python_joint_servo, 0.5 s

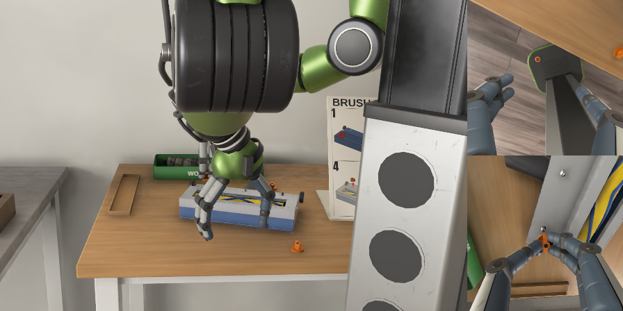R joints -10 1 78 -31 -57 -122, 496 -185 80, -6 4 -100, -81 59 7, 6, tips 0 -12 145, 12 12 147, -12 11 148. L joints -40 -28 108 40 -71 97, 198 40 111, 0 2 -100, -39 -92 -2, 92, tips 0 55 146, 12 -54 147, -12 -54 147. Torso joints 829. Base. Camera -319 632 474, 63 -72 -29, -74 -67 3
right.servo_j([-0.183, 0.025, 1.363, -0.536, -0.993, -2.123])
right.gripper.move(0.006)
right.move_thumb(0.000, -0.012, 0.145)
right.move_index(0.012, 0.012, 0.147)
right.move_middle(-0.012, 0.011, 0.148)
left.servo_j([-0.694, -0.492, 1.886, 0.690, -1.247, 1.692])
left.gripper.move(0.092)
left.move_thumb(0.000, 0.055, 0.146)
left.move_index(0.012, -0.054, 0.147)
left.move_middle(-0.012, -0.054, 0.147)
torso.move(0.829)
base.move(0.000, 0.000, 0.000)

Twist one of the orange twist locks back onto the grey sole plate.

right.servo_j([-0.166, 0.017, 1.357, -0.531, -0.966, -2.139])
right.gripper.move(0.000)
right.move_thumb(0.000, 0.007, 0.135)
right.move_index(0.012, -0.005, 0.139)
right.move_middle(-0.012, -0.006, 0.139)
left.move_index(0.012, -0.055, 0.147)
left.move_middle(-0.012, -0.055, 0.147)
